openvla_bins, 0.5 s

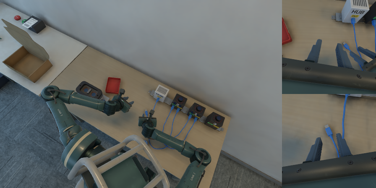R 41 150 1078, 1 -26 97, 100 7 1, 36. L -74 42 1006, 42 -14 90, 76 60 -26, 36. Base. Camera 1889, 5 -45 -89

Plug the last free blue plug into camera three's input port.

128 118 161 128 125 122 83 128 128 128 128 128 128 83 128 128 128
